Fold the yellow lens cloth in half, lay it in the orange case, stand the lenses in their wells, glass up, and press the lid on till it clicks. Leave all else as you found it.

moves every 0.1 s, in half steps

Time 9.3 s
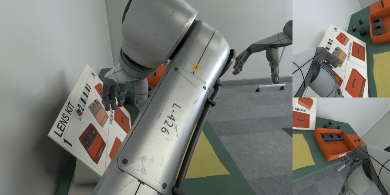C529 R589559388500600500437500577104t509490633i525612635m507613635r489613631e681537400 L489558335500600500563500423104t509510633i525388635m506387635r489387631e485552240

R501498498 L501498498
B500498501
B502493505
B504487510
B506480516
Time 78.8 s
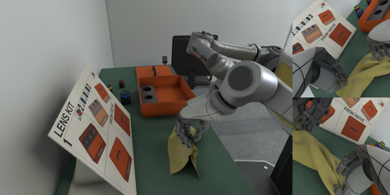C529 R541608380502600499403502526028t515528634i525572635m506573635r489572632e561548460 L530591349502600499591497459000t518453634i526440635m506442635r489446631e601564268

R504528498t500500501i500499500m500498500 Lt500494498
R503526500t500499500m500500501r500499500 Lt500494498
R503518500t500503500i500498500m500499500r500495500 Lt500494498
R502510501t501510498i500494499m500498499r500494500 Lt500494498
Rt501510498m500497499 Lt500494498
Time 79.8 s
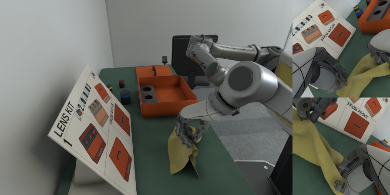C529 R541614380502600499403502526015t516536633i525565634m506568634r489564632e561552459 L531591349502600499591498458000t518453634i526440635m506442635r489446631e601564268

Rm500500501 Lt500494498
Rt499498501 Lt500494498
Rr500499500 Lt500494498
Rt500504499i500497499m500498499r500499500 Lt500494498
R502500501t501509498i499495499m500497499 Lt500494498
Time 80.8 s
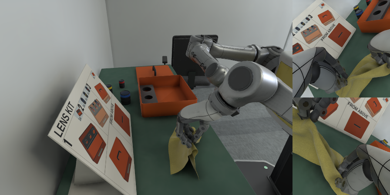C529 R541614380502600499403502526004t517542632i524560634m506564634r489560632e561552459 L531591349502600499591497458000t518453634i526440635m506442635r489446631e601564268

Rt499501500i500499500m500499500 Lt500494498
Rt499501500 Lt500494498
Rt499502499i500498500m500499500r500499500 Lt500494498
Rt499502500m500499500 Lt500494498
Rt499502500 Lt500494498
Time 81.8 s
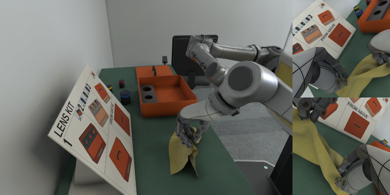C529 R541614380502600499403502526000t518543632i525558635m506562635r489557632e561552459 L530591349502600499591498458000t518453634i526440635m506442635r489446631e601564268

R499484504500494500500t500504499i499497499 L502494501499496502500t500494498
R497478508500492500500t500504499r500499500 L503492502t500494498
R494470508500490500500t500504499m500499500 L503490502500496500500t500494498
R491466508500488500500t500504499i500496499 L503488500500492500500t500494498
R486458512500484500500t500504499 L503486500500488500500t500494498
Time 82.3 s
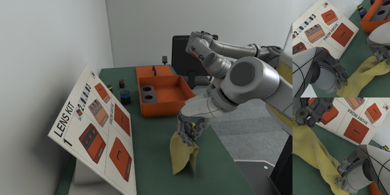C529 R539607381502600500401502517000t518543633i524558635m506561634r489556632e561548463 L531589348502600499593498463000t518453634i526440635m506442635r489446631e600563268

R479452514500482500500t500504499r500499500 L500484500500484500500t500494498
R476448514500480500500t500505499m500498500 L500482503499482502500t500494498
R473446514500478500500t500505499 L502482501499480502500t500494498
R472442516499478502500t500505498i499496498 L502480501500480500500t500494498
R474442513497478500500t500506498i499495498m500497499r500499500 L500476500500480500500t500494498
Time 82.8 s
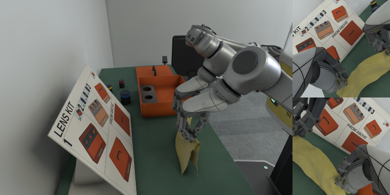C529 R532593385502600500400502498000t518544633i525558635m506560635r489555632e563543472 L530585348502600500598498480000t518453634i526440635m506442635r489446631e598562270

R477438510499482502500t500506498 L500470500499480502500t500494498
R481434508499486502500t500506498 L500462500499480502500t500494498
R486432504499490502500t500506498 L503456500499482502500t500494498
R488432506499492502500t500506498 L502452501499482502500t500494498
R492440504499494502500t500506498 L502458501499484502500t500494498
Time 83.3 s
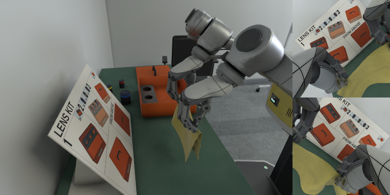C529 R527576386501600500401501486000t517544633i525558635m507560635r489554632e565536475 L530574348500600500600500497000t518453634i526440635m506442635r489446631e594557273

R493454502499496502500t500506498 L502466501500488503500t500494498
R496472502t500506498 L502478501500492500500t500494498
R500486503500498503500t500506498 L502490501500496500500
Rt500506498 Le500498500
R502498501500500500500t500506498
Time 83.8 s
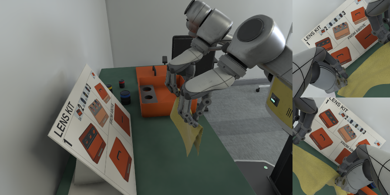C529 R526571386500600500401500484000t517544633i525558635m507560635r489554632e566533476 L530571348500600500600500502000t518453634i526440635m506442635r489446631e592555274

Rt500506498
Rt500506498
Rt500506498
Rt500506498
Rt500506498
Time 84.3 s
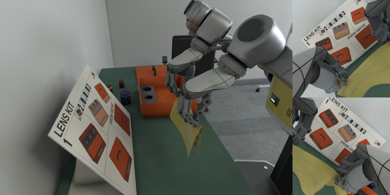C529 R526571386500600500401500485000t517544633i525558635m507560635r489554632e566533475 L530571348500600500600500502000t518453634i526440635m506442635r489446631e592555274

R503498502t500506498
Rt500506498
Rt500506498
Rt500506498
Rt500506498
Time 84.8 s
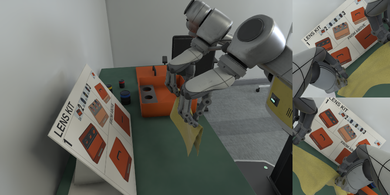C529 R526571386500600500401500485000t517544633i525558635m507560635r489554632e566533475 L530571348500600500600500502000t518453634i526440635m506442635r489446631e592555274

R502496504t500506498 L503496505
R500488516t500506498 L502488517
R499478533t500506498e501502524 L499478533
R499470556t500506498e503502544 L498470554
R498468573t500506498 L498468573e442480553
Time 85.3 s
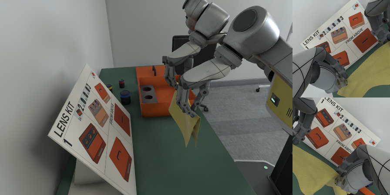C529 R526567394500600500401500485000t517544633i525558635m507560635r489554632e567533481 L529567356500600500600500502000t518453634i526440635m506442635r489446631e586553279

R500470590t500506498 L500472590e446460562
R501478601t500506498 L501478601e452446567
R504482608t500506498 L504484608e450450575
R505486609t500506498 L505490609e453454578
R504488611t500506498 L505494609e457456583
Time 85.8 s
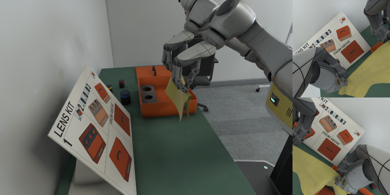C529 R526562421500600500401500485000t517544633i525558635m507560635r489554632e573534504 L529563383500600499600500502000t518453634i526440635m506442635r489446631e573541298

R504488611t500506498 L505492609t500494498e459462587
R506490607t500506498 L508492609t500494498e469456588
R510492606t500506498 L510494606502502501500t500494498e473462588
R520492597t500506498 L520496597t500494498e474476584
R527498591t500506498 L529500592t500494498e483470579
